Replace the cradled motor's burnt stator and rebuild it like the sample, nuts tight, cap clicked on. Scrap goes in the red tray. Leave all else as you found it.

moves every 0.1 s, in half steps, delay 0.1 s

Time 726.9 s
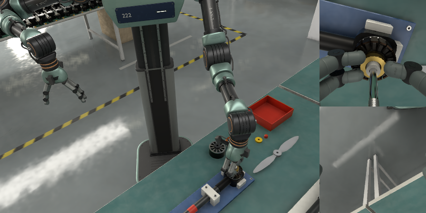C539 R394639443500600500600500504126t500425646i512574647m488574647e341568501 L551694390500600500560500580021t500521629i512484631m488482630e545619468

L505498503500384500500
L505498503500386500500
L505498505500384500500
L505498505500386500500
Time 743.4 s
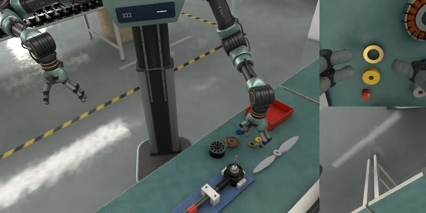C539 R394639443500600500600500504126t500425646i512574647m488574647e341568501 L581703431500600500440500580050t500534636i512466637m488467637e571626508

Lt500536506i500466506m500466506
Lm500481500
Lt500511499i500491499m500491499
hold
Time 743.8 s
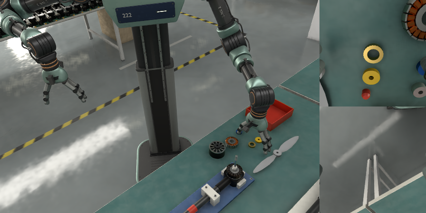C539 R394639443500600500600500504126t500425646i512574647m488574647e341568501 L581703431500600500440500580126t500574646i512427647m488427647e571626508

Lt500501500i500499500
L500492500
L498480498t500499500i500501500m500501500
L490460488t500491500i500510500m500510500
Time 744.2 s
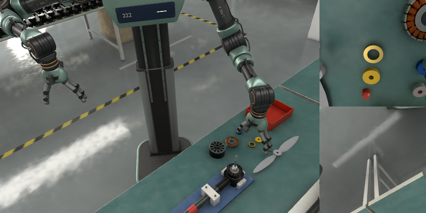C539 R394639443500600500600500504126t500425646i512574647m488574647e341568501 L581701431500600500440500580126t500575646i512426647m488426647e571626508

L479442473t500488500i500512500m500512500
L469430454i500511499m500511499
L459428442t500492499i500511499m500510499
L453432435t500494500i500511500m500511500
